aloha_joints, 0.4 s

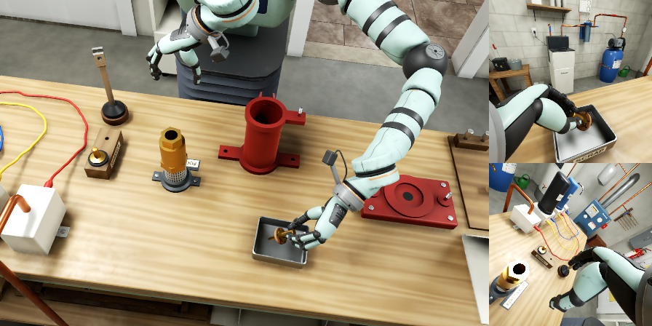R joints 143 31 -107 85 -110 138 -73, 479 -46 252, 0 0 -100, -3 -100 0, 64, tips 12 1 104, 18 78 105, 4 78 105. L joints 69 66 -60 78 119 -33 33, 670 222 66, 0 -71 -71, -100 -1 0, 5, tips 13 -30 104, 18 -48 105, 3 -47 105. Torso joints 157. Base. Camera 1055 132 803, -59 -3 -81, -14 99 7
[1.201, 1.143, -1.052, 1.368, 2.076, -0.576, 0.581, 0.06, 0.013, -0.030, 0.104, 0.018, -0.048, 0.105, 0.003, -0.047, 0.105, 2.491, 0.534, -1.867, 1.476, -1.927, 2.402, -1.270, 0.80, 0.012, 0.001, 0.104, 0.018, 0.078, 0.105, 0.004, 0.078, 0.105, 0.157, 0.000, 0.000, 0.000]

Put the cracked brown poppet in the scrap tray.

[1.183, 1.128, -1.047, 1.355, 2.071, -0.564, 0.560, 0.00, 0.014, -0.039, 0.101, 0.017, -0.042, 0.103, 0.003, -0.044, 0.103, 2.491, 0.534, -1.866, 1.477, -1.927, 2.402, -1.269, 0.80, 0.012, 0.001, 0.105, 0.018, 0.078, 0.105, 0.004, 0.079, 0.105, 0.157, 0.000, 0.000, 0.000]
